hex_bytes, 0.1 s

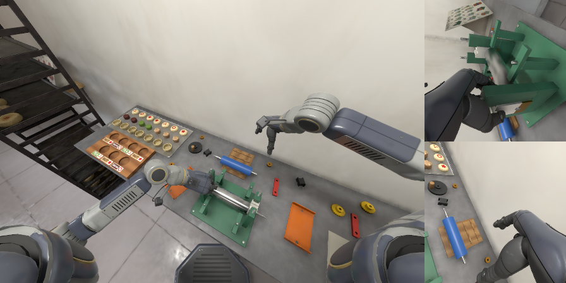R 197 398 363, 0 100 -1, -14 1 99, 93, tips 15 -7 124, 23 98 127, 6 103 125, -10 40 66, -21 39 60. L -22 571 272, 31 79 53, -87 1 50, 23, tips 15 -28 124, 24 -65 125, 6 -65 125, -10 -43 56, -22 -42 51. Base. Head 0 48. Camera 1530, 0 75 67, 100 0 0

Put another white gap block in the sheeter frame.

83B8478D78038028A53E380180C7FF8008008008007DD800800800800800800800800800800800800800C087FF82C8078017DF8067FD7DF806800800800800800800800800800800800
